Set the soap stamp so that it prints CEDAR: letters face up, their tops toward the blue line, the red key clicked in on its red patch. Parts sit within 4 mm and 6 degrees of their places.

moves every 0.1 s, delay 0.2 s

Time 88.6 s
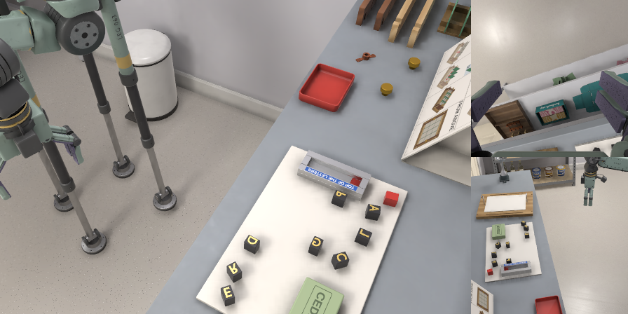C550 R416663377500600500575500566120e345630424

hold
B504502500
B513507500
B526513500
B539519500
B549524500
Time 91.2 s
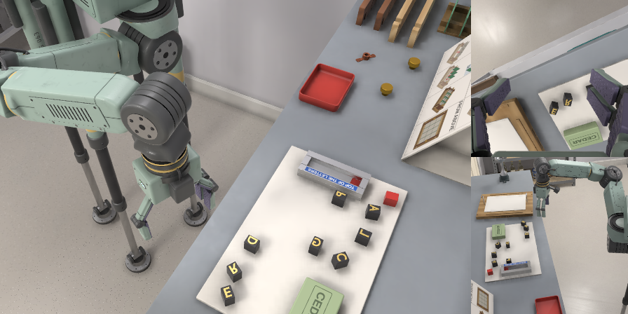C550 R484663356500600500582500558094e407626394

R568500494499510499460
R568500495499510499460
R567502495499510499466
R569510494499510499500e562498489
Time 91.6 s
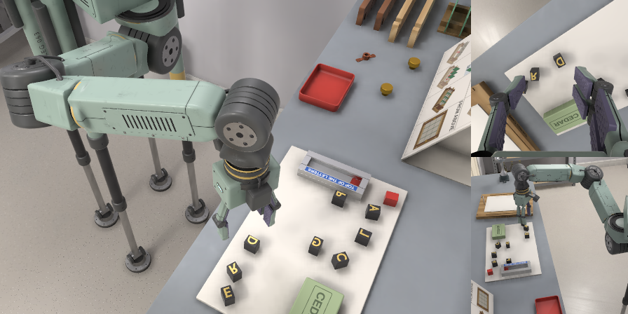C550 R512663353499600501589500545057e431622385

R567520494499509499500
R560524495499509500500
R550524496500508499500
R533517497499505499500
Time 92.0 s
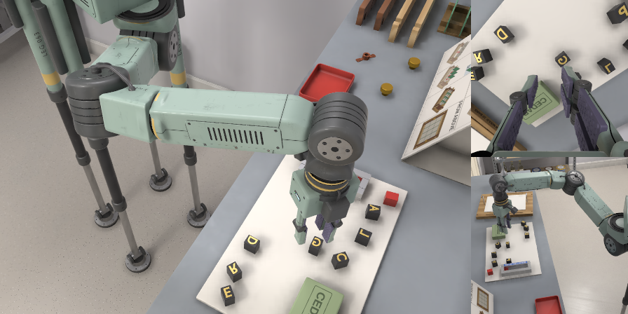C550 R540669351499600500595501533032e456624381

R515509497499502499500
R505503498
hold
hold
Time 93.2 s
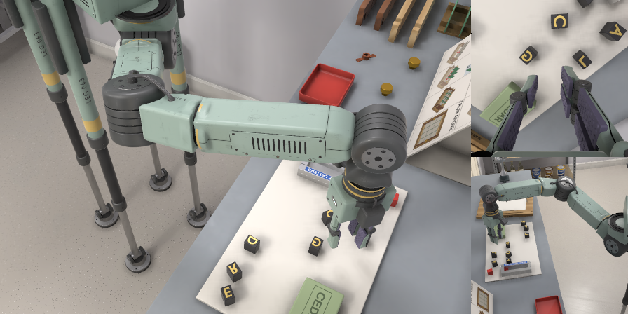C550 R549673357500600500595500530032e462625381

R497502537
R498504525501498500500
R499504513
R500502504
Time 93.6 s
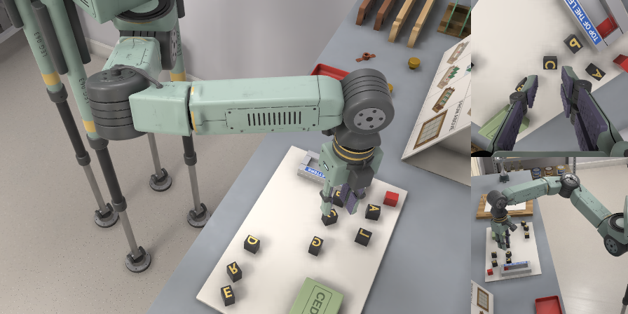C550 R547673372500600499594500534032e458623381

R500501501
hold
R500500500
R500503500
R500516499
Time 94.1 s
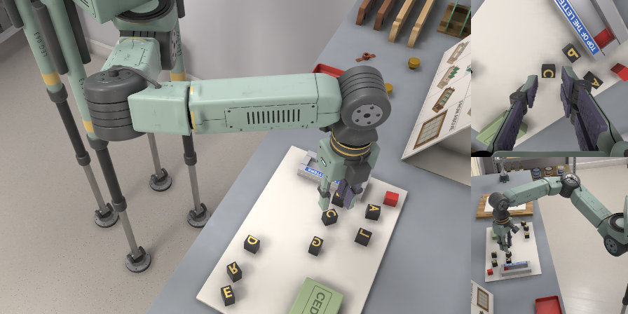C550 R547674373500600500594500534032e457623381

R499528498
R499526499
R500516500
R500508501
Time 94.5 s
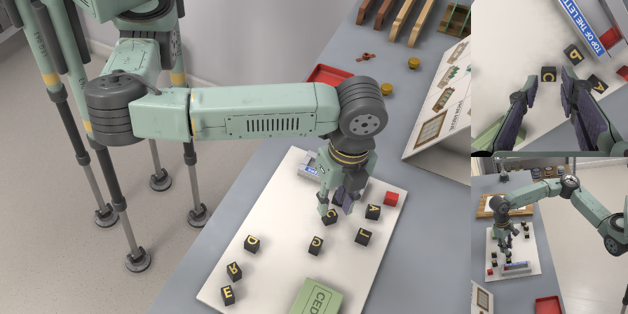C550 R547682373500600500594500534032e457627380

hold
hold
R500500499500500500487
hold
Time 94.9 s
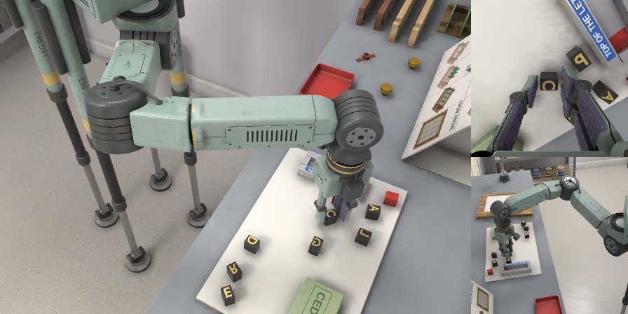C550 R547685373500600500594500534032e457628379

R500500500
hold
hold
hold
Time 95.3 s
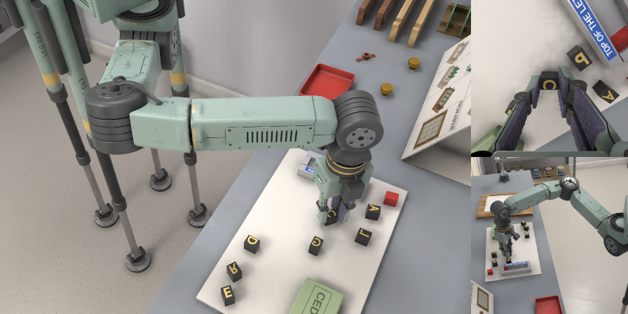C550 R547685373500600500594500534024e457628379

R500492500500500500495
R500483500
R500475502500499500500
R499474506500496500500
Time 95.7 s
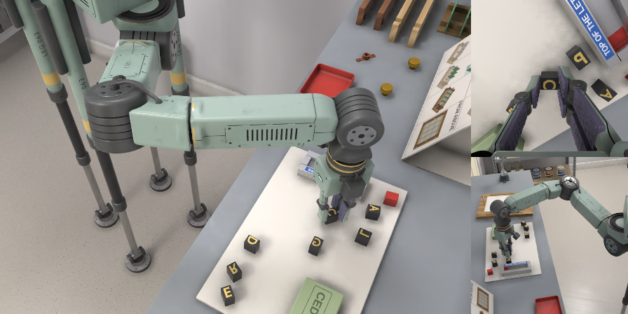C550 R547681373500600500594500534023e457627380

R497481518500488500500
R495491532500479501500
R494498545500470501500e495497501
R493501552501465501500
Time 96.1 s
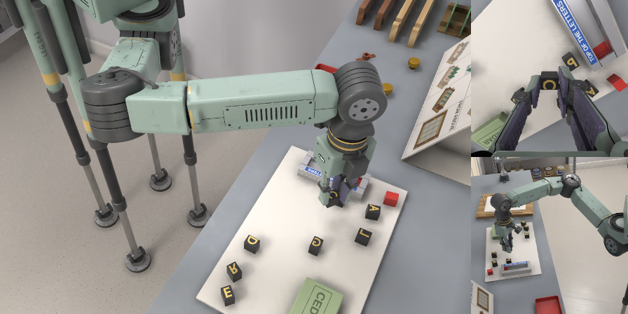C550 R546674380500600500587500549023e456624381

R492504551501466500500
R493507543501472500500
R496507528501482500500
R499506514501491501500
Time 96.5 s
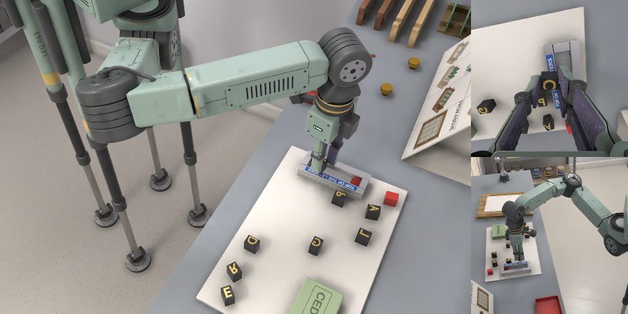C550 R543675400500600499555500583023e455625381

R500504504501497500500
R500502501501499500500
hold
hold
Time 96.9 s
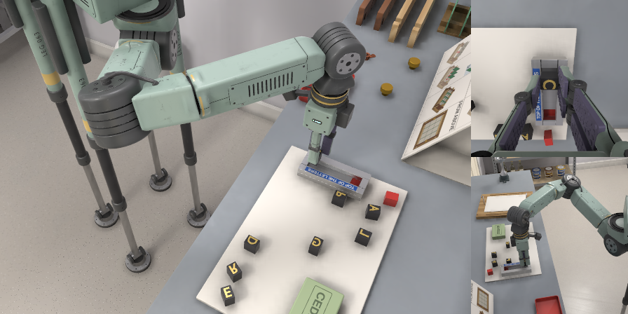C550 R542677404500600500548500588023e456626380

hold
R500502500
R499504500
R499506500
R500506500
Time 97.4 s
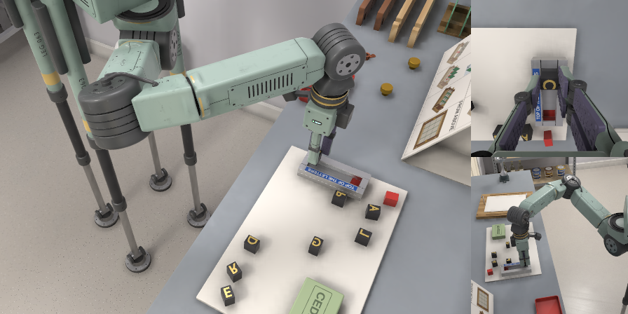C550 R542678404500600501548500588023e456627380

R500506500
R500506500
R500506500
R500506500
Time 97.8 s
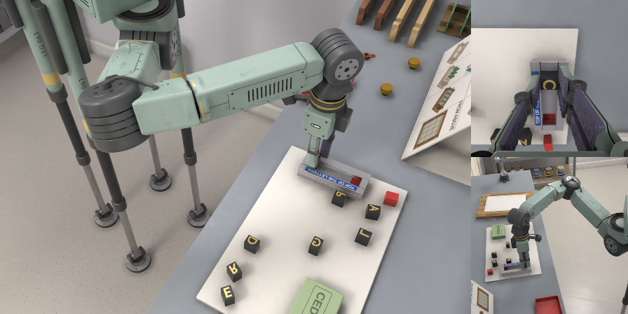C550 R542680404500600501548500588023e456628379

R499505500
hold
hold
R500500500500500500510
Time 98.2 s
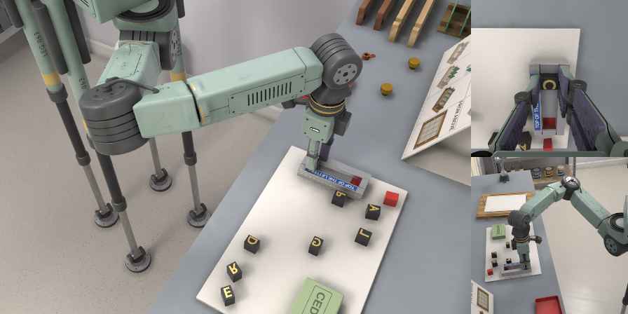C550 R542682404500600501548500588023e455629379

R500500500500500500508
hold
hold
hold
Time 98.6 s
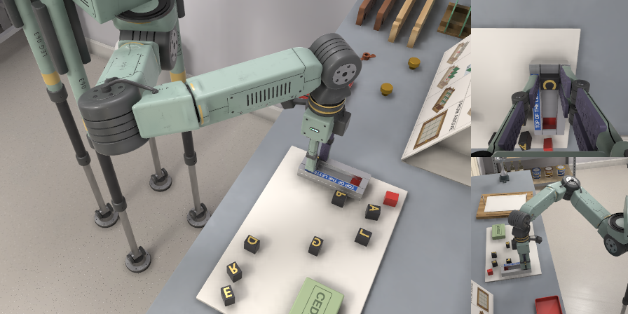C550 R542682404500600501548500588032e455629379

hold
R500495500
R500489500
R497484496500504500500
R493484489500510500500
R485488474500524500500
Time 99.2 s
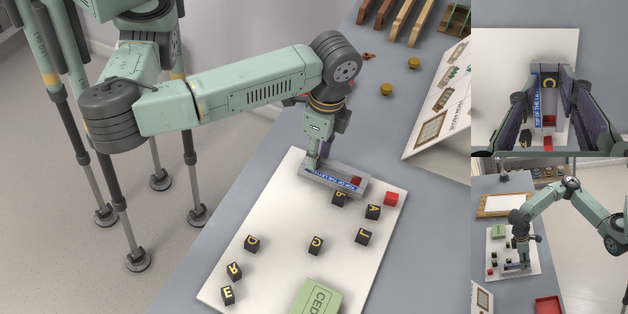C550 R542679404500600501548499588032e455627380

R476494461500537501500e469489506
R469498450500546501500e464498504
R466499444499552500500e464505503
R466500443499554500500
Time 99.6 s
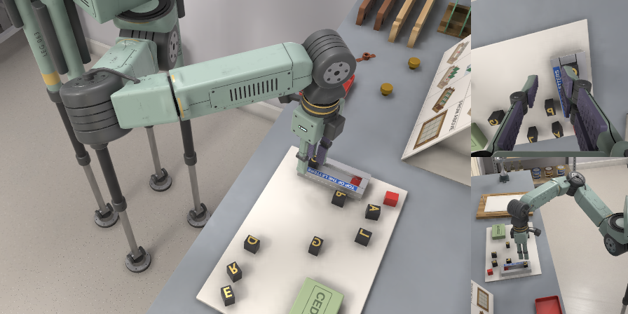C550 R534675391500600501579500562032e443624382

R465500443499554500500
R464500443500554500500
R465500443500553500500
R466501444499553500500e486505502
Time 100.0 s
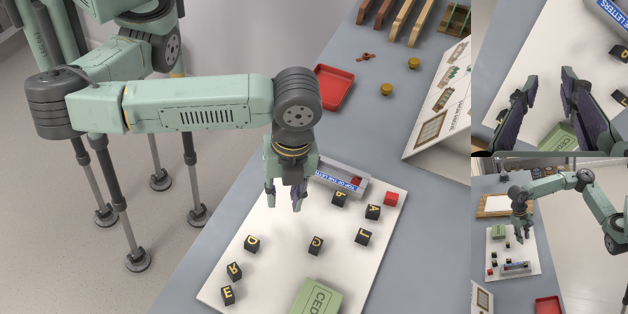C550 R520675367500600500599500488032e430624384

R466502443499553501500e490508500
R470506450499547500500e493506500
R475509458499539500500
R483510472499527500500
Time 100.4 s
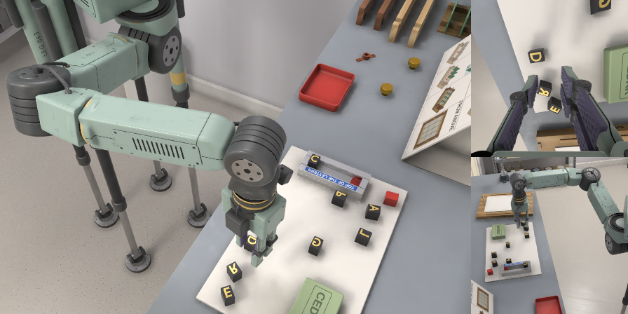C550 R505675344500600501563500423032e425626385

R492509486499513501500
hold
hold
hold
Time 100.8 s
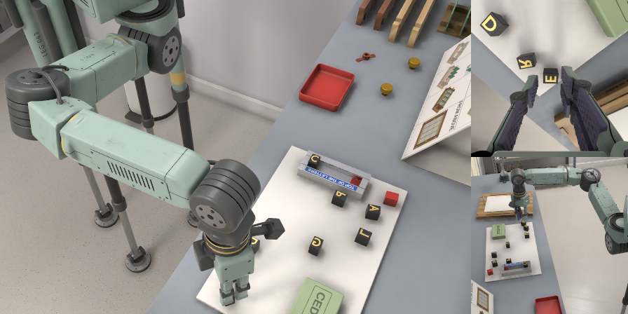C550 R499679333500600500534500406032e425627385

R501500500500500500500
hold
R500502500
R501508501
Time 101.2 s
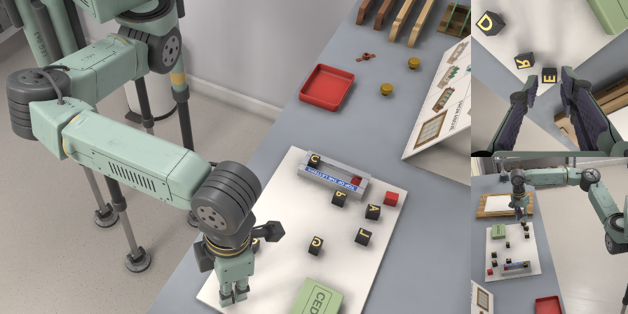C550 R499679333500600500534500406032e425627385

R501514500
R501515500
R500510500
R500505500
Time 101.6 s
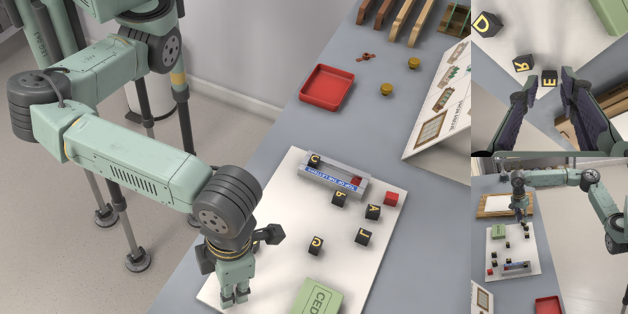C550 R499683333500600500534500406032e425629384

hold
hold
R500500500500500499487
hold
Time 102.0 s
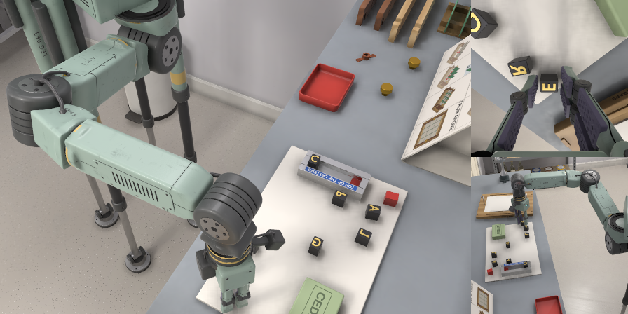C550 R499685333500600500534500406032e425629384

R500500500500500500500
hold
hold
hold
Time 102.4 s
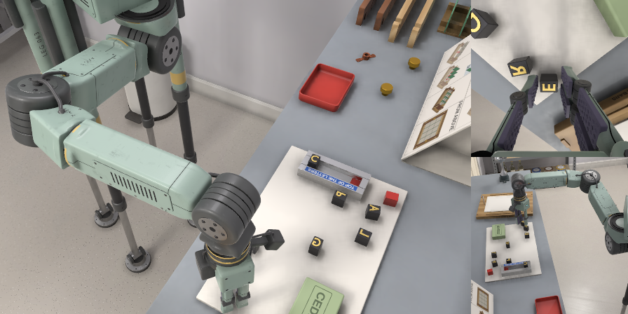C550 R500685333500600500534500406032e425630384

hold
hold
hold
hold
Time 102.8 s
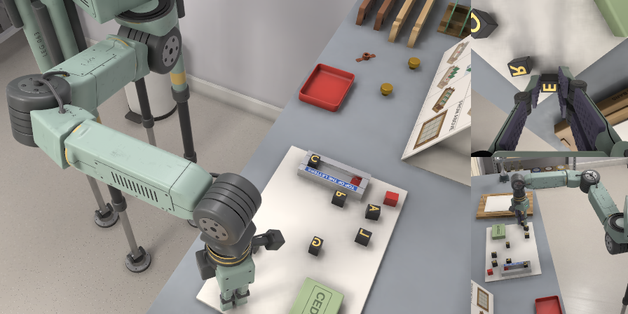C550 R499685333500600500534500406024e425629384

R500491500
R500481501
R501472502
R504471506500502500500
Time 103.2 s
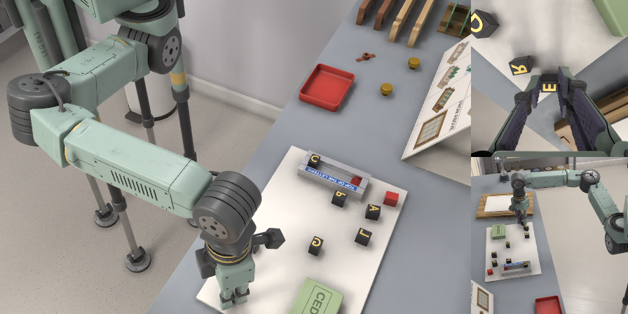C550 R500681334500600500534500406023e425628384

R513479518500507500500
R523489532500512500500
R533497545501516500500e508499498
R539499554501519500500e512500496
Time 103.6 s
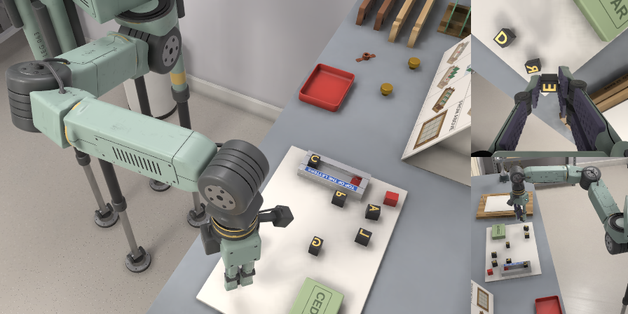C550 R504672341500600499525499403023e427622386

R540500556501520500500e517504493
R540499556501521500500e522501494
R540500556501521500500e526500494
R541500557501521499500e531502493
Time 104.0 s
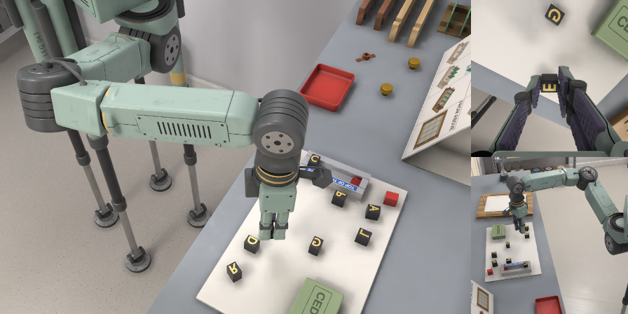C550 R521672364500600500497500400023e434623384

R542500558500521499500e535499495
R540501555500520500500e539503495
R536502550501518500500e539503496
R530505543501516499500e534499500
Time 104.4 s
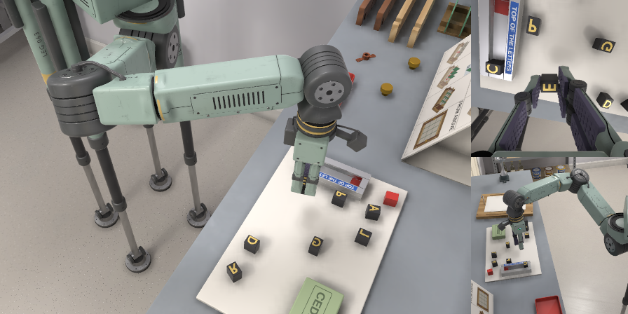C550 R538672388500600499467499405023e449622382

R520505528501511499500e522501500
R509504513500505499500e511506498
R503502503
hold
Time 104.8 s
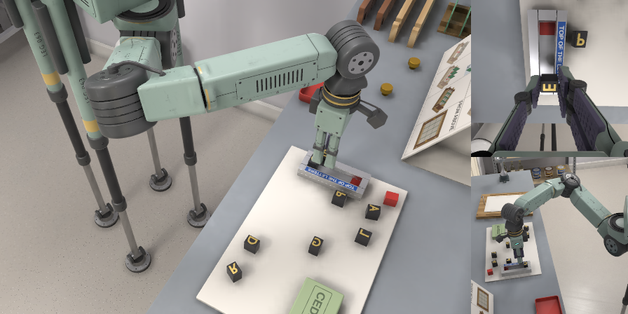C550 R547674401500600500453500412023e459623381

R500500500501500500500
hold
hold
R499502500
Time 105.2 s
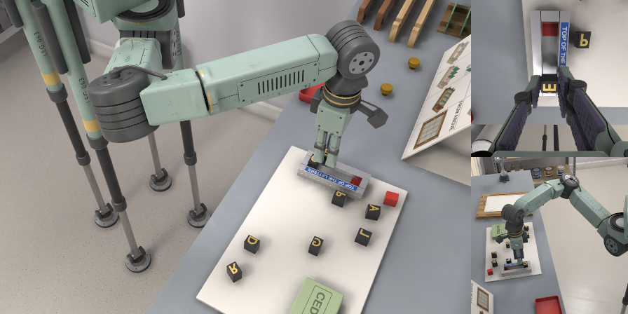C550 R547674401501600501452501412023e459624381

R499505500500501500500
R499506500
R499506500
R499505500
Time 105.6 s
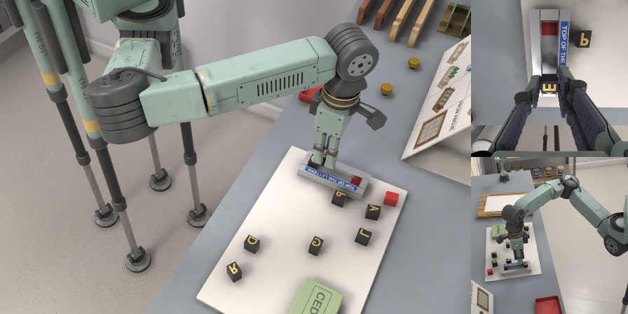C550 R547676401501600501452501412023e459625381

R499505500
R499505501
R500506501
R500506500
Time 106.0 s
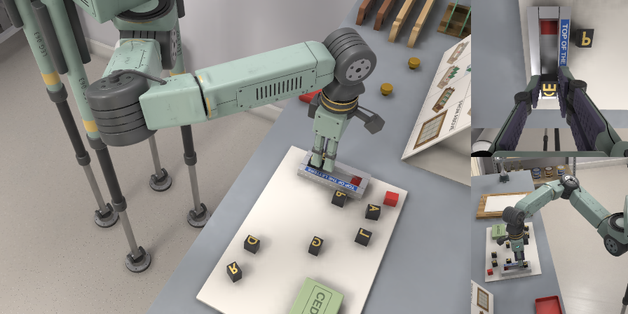C550 R547678401501600501452501412023e459625380

R500506500
R500506500
R500506500
R500506500
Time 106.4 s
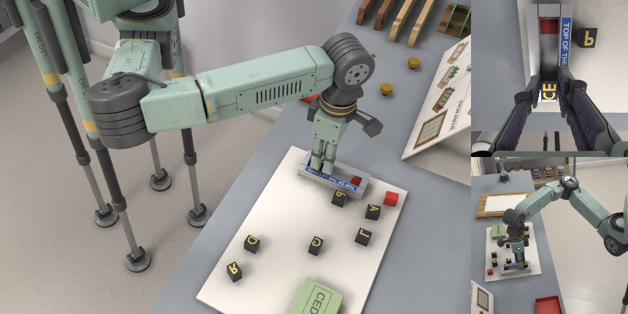C550 R547680401501600501452501412023e459627380

hold
R500501500
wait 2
R500501500500500500510
R500501500500500500508
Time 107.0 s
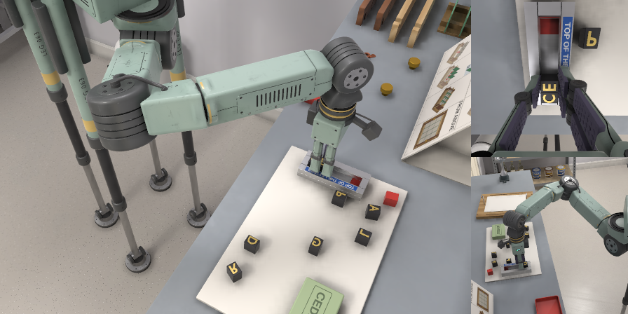C550 R547682401501600501452501412023e459627380

hold
hold
hold
hold
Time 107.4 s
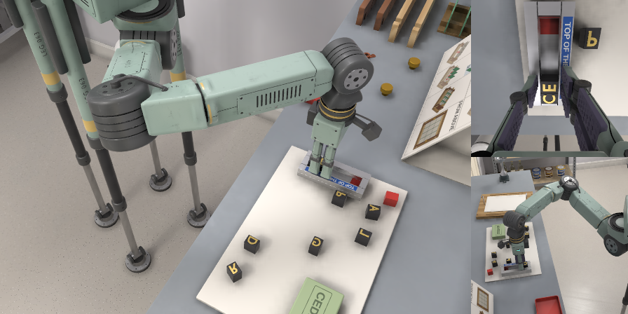C550 R547682401501600501452501412032e459627380

R500495500
R499489499
R496484496500496500500
R491483490500490500500
R480488476500476500500
R468495463500463500500
